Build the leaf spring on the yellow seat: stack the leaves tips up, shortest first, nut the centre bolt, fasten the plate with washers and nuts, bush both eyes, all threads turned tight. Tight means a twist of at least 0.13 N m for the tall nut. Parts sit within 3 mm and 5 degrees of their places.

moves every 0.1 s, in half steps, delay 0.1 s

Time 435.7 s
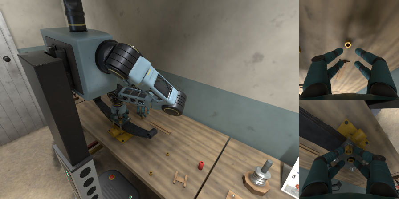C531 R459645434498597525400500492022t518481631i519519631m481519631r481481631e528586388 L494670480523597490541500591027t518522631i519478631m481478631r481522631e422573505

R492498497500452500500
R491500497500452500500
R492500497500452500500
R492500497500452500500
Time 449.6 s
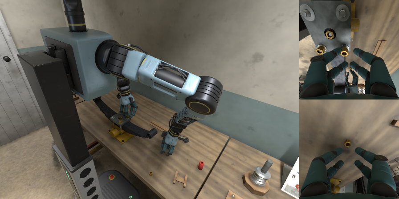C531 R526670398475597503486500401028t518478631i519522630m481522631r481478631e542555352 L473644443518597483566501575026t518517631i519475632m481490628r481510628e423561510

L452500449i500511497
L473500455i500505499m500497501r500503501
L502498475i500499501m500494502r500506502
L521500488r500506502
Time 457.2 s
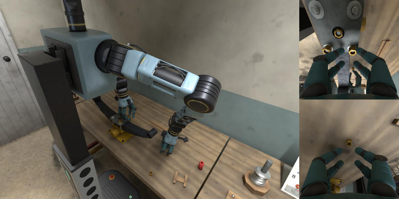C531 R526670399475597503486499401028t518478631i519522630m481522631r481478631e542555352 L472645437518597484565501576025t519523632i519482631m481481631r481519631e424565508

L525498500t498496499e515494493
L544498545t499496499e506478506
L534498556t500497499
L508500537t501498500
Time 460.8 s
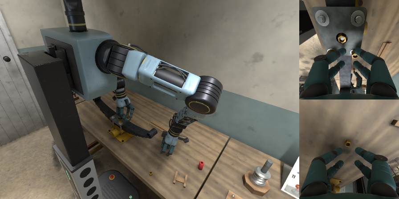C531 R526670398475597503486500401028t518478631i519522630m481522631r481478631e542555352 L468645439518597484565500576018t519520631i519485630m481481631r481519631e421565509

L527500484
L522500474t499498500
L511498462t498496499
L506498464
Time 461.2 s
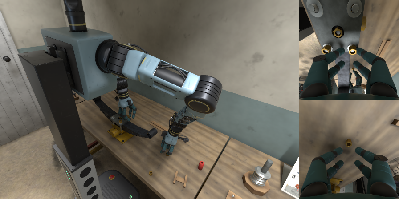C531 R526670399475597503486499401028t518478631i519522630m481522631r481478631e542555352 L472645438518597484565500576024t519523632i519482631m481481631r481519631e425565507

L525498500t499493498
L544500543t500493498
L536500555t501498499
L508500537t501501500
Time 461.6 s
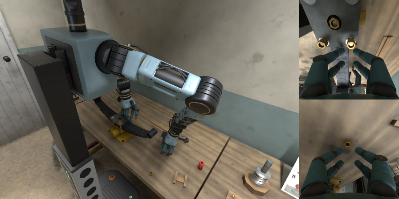C531 R526670398475597503486500401028t518478631i519522630m481522631r481478631e542555352 L477645437518597484566500575018t518516630i519482631m481481631r481519631e427566506

L482500515t501502501e487490513
L470500509t500502501
L467500516
L474500525i500505499
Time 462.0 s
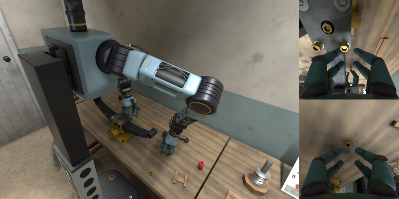C531 R526670398475597503486500401028t518478631i519522630m481522631r481478631e542555352 L476645440518597483565501576024t519518631i519478632m481481631r481519631e425564508

L484500535
L489500532i500509498
L470500496i500510498
L450500455
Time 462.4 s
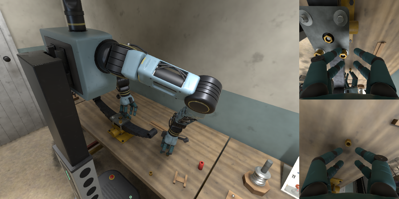C531 R526670399475597503486500401028t518478631i519522630m481522631r481478631e542555352 L473645445518597483565501576024t518518631i519478632m481481631r481519631e421563510

L460500446
L487498464i500499500e517510487
L513498486i500497501
L524498491
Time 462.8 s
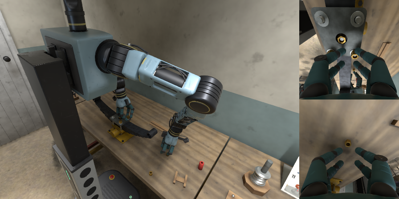C531 R526670398475597503486500401028t518478631i519522630m481522631r481478631e542555352 L468645439518597484565500576019t519520631i519485630m481481631r481519631e421566509

L528498497
L525500502t499497499
Lt499496499i500499500
hold
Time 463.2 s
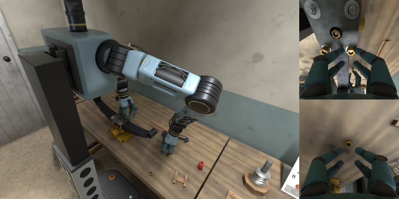C531 R526670399475597503486500401028t518478631i519522630m481522631r481478631e542555352 L472645439518597483566501575022t519521631i519482631m481481631r481519631e424565508

L499498504
Lt501500500
hold
Lt500501500
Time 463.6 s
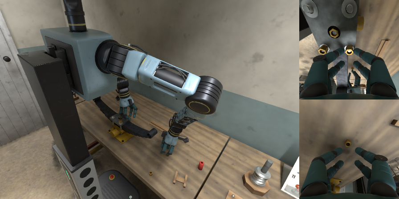C531 R526670398475597503486500401028t518478631i519522630m481522631r481478631e542555352 L473645439518597483566501575020t518518631i519482631m481481631r481519631e424565508

hold
hold
hold
L496500501501502498500i500499500
L496498499501516498500
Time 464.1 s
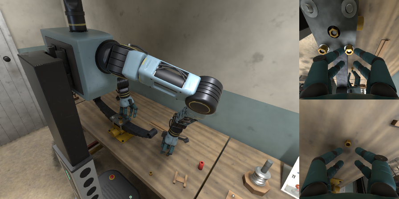C531 R526670398475597503486500401028t518478631i519522630m481522631r481478631e542555352 L473645439518597483566501575021t518519631i519482631m481481631r481519631e424565508

L495498496503532499500
L494498494502544501500
L492498493500550500500
L491500495500552500500
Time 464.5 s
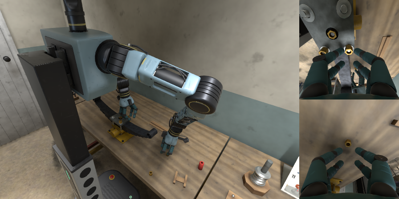C531 R526670398475597503486500401028t518478631i519522630m481522631r481478631e542555352 L473645439517597482573500569021t518519631i519481631m481481631r481519631e425563508

L492500497500548500500t500496500i500505500m500504500r500495500
L494500500500534500500
Lt500496500i500505500m500504500r500495500
Lt500496500i500505500m500504500r500495500
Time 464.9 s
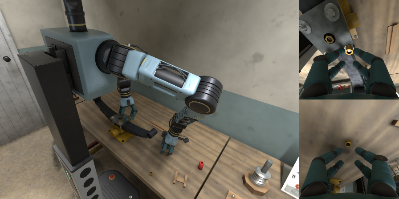C531 R526670398475597503486500401028t518478631i519522630m481522631r481478631e542555352 L472645438511597478590500544016t518516631i519483631m481484631r481516631e427560508

Lt501500500i500502499m500501500r500499500
Lt500490496i500517493m500515494r500485494
Lt500480490i500531482m500528484r500472483
Lt500474485i500539473m500535475r500465474
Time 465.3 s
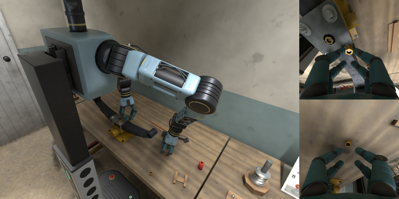C531 R526670398475597503486500401028t518478631i519522630m481522631r481478631e542555352 L471645438510597478591500542013t519515631i519485631m481488630r481511630e427560508

Lm500528479r500471478
Lt500474485i500539473m500529479
Lt500475486
hold
L496498499500504500500
L494498498500516500500
L494498498500530500500
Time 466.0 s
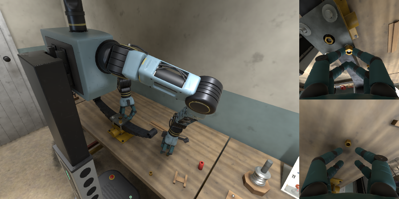C531 R526670398475597503486500401028t518478631i519522630m481522631r481478631e542555352 L472645438510597478591500541010t519513630i519487631m481495627r481504627e427560508

L492498497501542498500
L490498499501546498500
L490498499501548498500
L490498499500548500500
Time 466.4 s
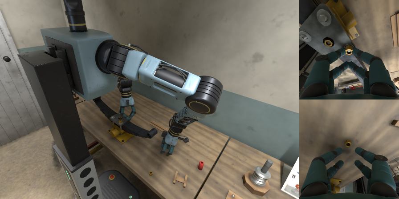C531 R526670398475597503486500401028t518478631i519522630m481522631r481478631e542555352 L471645438506597476597500523010t519513630i519486631m481495627r481504627e429558508

L492498499502550501500
L491498501502550501500
L491498501500548500500
L491498501500548500500
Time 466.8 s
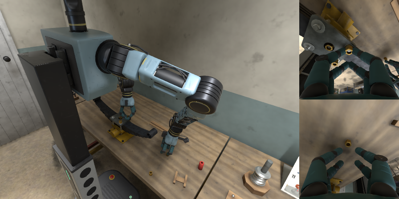C531 R526670398475597503486500401028t518478631i519522630m481522631r481478631e542555352 L470645438500597476600500500010t519513630i519486631m481495627r481504627e431557507

L491498501500548500500
L490498503500550500500
L490498503500550500500
L490498503500548500500
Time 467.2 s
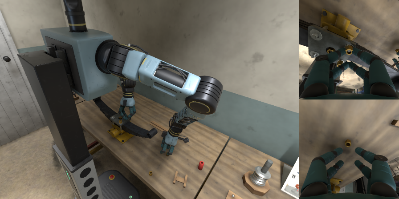C531 R526670398475597503486500401028t518478631i519522630m481522631r481478631e542555352 L469645438493597476597500474010t519513630i519487631m481495627r481504627e433556505

L492498504501548498500
L492498504501548498500
L492498504500550500500
L492498504500546500500
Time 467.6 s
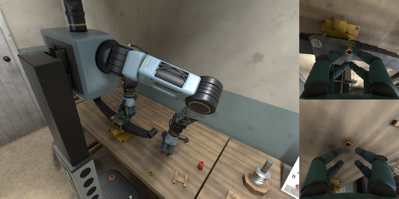C531 R526670398475597503486500401028t518478631i519522630m481522631r481478631e542555352 L467645438487597479584500446010t519513630i519486631m481495627r481504627e435555504

L494498504500534500500
Li501539473
Li501539473
Li501539472
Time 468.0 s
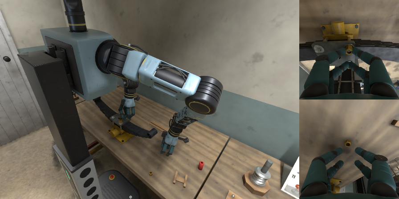C531 R526670398475597503486500401028t518478631i519522630m481522631r481478631e542555352 L467645439483597482572500430010t520513630i519486631m481495627r481504627e437554503

Li502539472
Li502539472
L497498501501510498500i502539473
L495498502501522498500i502539472
L494498504500534500500i502539473
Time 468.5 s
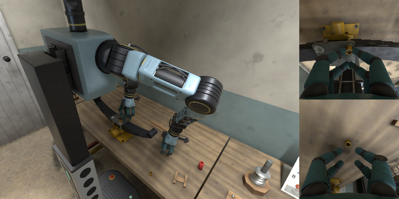C531 R526670398475597503486500401028t518478631i519522630m481522631r481478631e542555352 L467645439482597482571500430010t520513630i519486631m481495627r481504627e437554502

L494498504500542500500i502539472
L494498504500546500500i502539472
L494498506500548500500i502539472
L495498507500548500500i502539472
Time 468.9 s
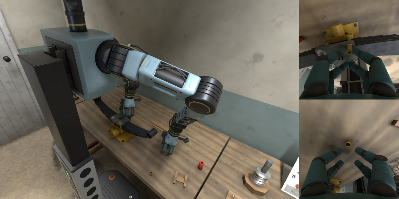C531 R526670398475597503486500401028t518478631i519522630m481522631r481478631e542555352 L466645440479597486555500417010t520513630i519486631m481495627r481504627e439554501

L495498507501546498500i502539472
L496498505501540498500t498475486i503539472
Li503539472
Li503539472
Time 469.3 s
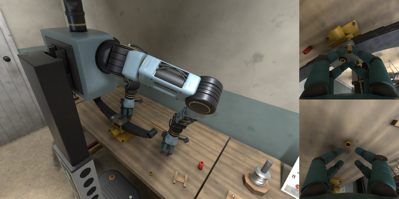C531 R526670398475597503486500401028t518478631i519522630m481522631r481478631e542555352 L466645440477597491536500407010t520513630i519486631m481495627r481504627e440553499

Li503539472
Li503539472
Li503539472
Lt499481491i502532481m500522486r500477485
L497496501t500493497i501512495m500508496r500492496
Lt500501500i500499500m500499500r500501500
Lt500503500i500497500m500497500r500503500
